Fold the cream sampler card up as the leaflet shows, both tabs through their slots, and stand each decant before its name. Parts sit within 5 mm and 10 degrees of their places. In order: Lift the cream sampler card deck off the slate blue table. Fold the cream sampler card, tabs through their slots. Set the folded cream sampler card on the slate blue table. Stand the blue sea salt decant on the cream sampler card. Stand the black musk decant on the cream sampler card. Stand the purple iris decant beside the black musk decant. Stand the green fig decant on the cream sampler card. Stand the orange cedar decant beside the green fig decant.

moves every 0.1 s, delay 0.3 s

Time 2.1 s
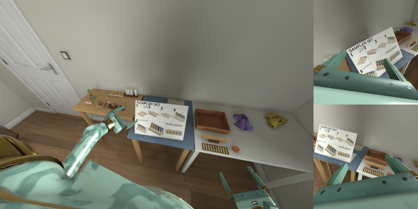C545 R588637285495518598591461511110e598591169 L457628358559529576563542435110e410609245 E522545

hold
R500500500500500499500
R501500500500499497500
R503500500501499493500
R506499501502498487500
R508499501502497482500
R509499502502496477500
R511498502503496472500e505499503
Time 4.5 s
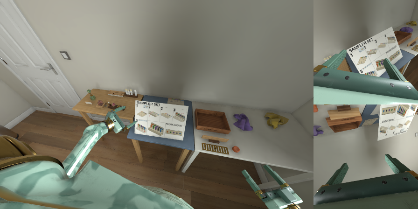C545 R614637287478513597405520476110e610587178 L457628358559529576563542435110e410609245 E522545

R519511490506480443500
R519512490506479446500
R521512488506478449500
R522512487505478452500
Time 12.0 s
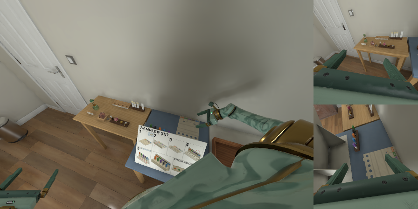C545 R571655367434571522535503594110e612579293 L376628280480529594590542506110e430609170 E472545

R500526500e498522503 L500527500e488514494
R500524500e499520502 L501524500e491514495
R500521500e500518502 L500521499e493515496
R500519499e501518501 L500520500e493515497
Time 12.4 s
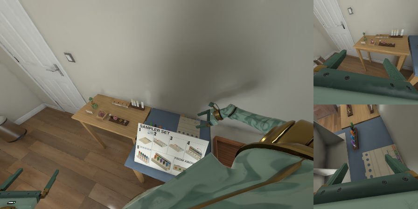C545 R572655367434571522535503594110e612579293 L376629279480529594590542506110e425606167 E472545

R500518499e502517501 L500518500e493515498
R500518500e501517502 L500518500e494516498
R500520500e500518502 L500520500e494516498
R500520500e501518502 L500520500e494515498
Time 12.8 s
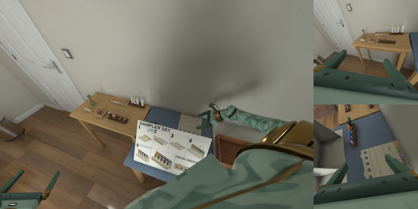C545 R572656366434571522535503594110e613578293 L376630278480529594590542506110e422603164 E472545

R500520500e500518502 L500520500e493515497
R500519500e501518502 L500519500e493515497
R500518500e502516501 L500518500e493515497
R500514500e504513501 L500514500e495515497
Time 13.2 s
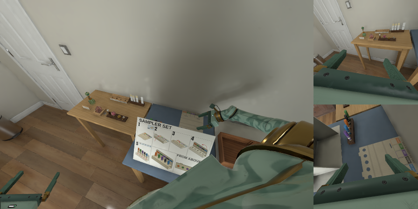C545 R573656364434572522535503594110e614577292 L377630277480529594590542506110e420601162 E472545

R500507500e503507501 L500508500e496509498
Re501502501 Le497502498
L500499499
hold
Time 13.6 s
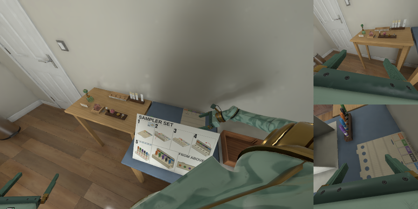C545 R574654363434572522535503594110e616573291 L378628275480529594590542506110e419598159 E472545

hold
hold
R495505498501499500460 L500500500500500500460
R489511495501499500460 L500500500500500500460
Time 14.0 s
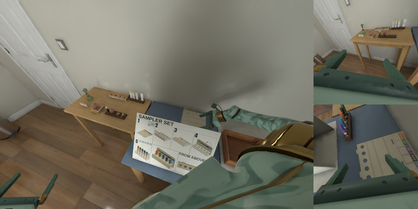C545 R574654363434571522535503594110e616573291 L378628275480529594590543506110e418598159 E472545

R483515492501499500460 L500500500500500500460
R480517491502498500460 L500500500500500500464
R483515493502498500474
R488512495
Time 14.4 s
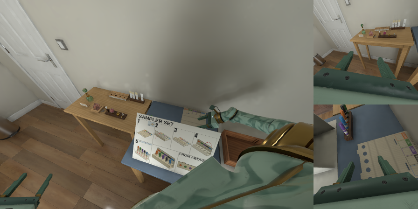C545 R570658361433571522533502594053e615576290 L378628275480529594590543506065e418598159 E472545

R493506497
R497502498
R500501499500499500500
hold
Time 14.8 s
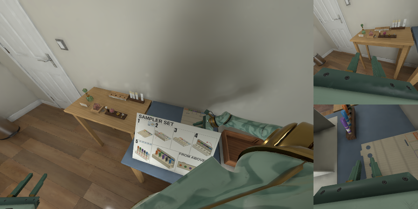C545 R564663359433571522532500595027e613580290 L378628275480529594590543506036e419598159 E472545

R500500500
hold
hold
R500501500
